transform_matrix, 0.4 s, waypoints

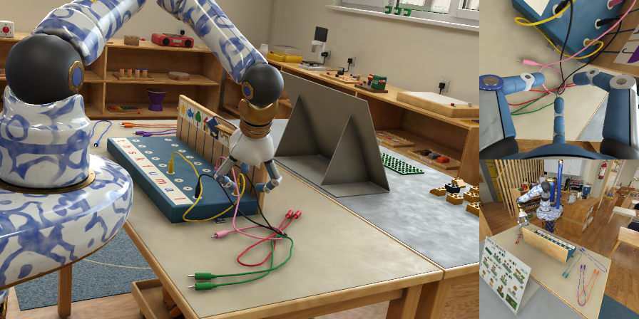R 461 -88 859, 32 30 -90, 93 -26 24, 48, tips 0 -32 135, 27 16 134, -27 16 134. Base. Camera -364 -764 1244, 73 62 -30, 67 -73 12
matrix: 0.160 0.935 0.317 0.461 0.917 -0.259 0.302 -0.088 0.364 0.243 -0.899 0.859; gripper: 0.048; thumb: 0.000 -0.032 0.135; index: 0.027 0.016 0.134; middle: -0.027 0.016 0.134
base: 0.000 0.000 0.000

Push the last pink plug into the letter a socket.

matrix: 0.549 0.819 0.165 0.445 0.714 -0.563 0.417 -0.100 0.434 -0.111 -0.894 0.856; gripper: 0.031; thumb: 0.000 -0.025 0.133; index: 0.018 0.011 0.133; middle: -0.019 0.010 0.133
